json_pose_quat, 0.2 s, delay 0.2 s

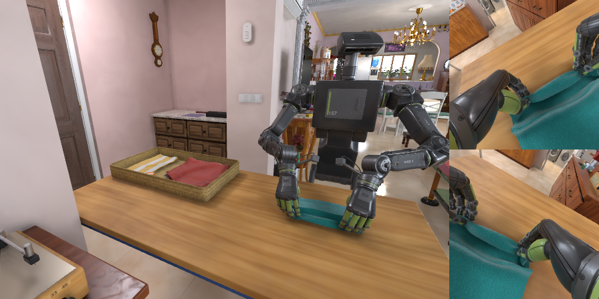R 598 -111 827, -5 26 -96, 100 5 -4, 1, tips 15 35 126, 22 51 126, 4 52 126, -12 47 122, -28 49 110. L 594 42 827, -6 -25 -97, -100 5 5, 2, tips 15 -40 123, 21 -57 125, 4 -57 124, -13 -53 122, -28 -55 109. Base. Camera 1334 -21 1295, -85 -44 -31, -46 89 -1
{"right": {"position": [0.598, -0.111, 0.827], "rotation": [0.111, -0.683, -0.718, -0.076], "gripper": 0.001, "thumb": [0.015, 0.035, 0.126], "index": [0.022, 0.051, 0.126], "middle": [0.004, 0.052, 0.126], "ring": [-0.012, 0.047, 0.122], "little": [-0.028, 0.049, 0.110]}, "left": {"position": [0.594, 0.042, 0.827], "rotation": [0.110, 0.687, -0.715, 0.069], "gripper": 0.002, "thumb": [0.015, -0.040, 0.123], "index": [0.021, -0.057, 0.125], "middle": [0.004, -0.057, 0.124], "ring": [-0.013, -0.053, 0.122], "little": [-0.028, -0.055, 0.109]}, "base": [0.000, 0.000, 0.000]}

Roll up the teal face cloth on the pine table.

{"right": {"position": [0.608, -0.111, 0.846], "rotation": [0.085, -0.680, -0.721, -0.104], "gripper": 0.000, "thumb": [0.016, 0.055, 0.120], "index": [0.020, 0.042, 0.122], "middle": [0.004, 0.048, 0.124], "ring": [-0.012, 0.048, 0.122]}, "left": {"position": [0.604, 0.043, 0.845], "rotation": [0.085, 0.687, -0.715, 0.097], "gripper": 0.001, "thumb": [0.016, -0.046, 0.121], "index": [0.020, -0.053, 0.124], "middle": [0.004, -0.056, 0.124], "little": [-0.027, -0.056, 0.109]}}
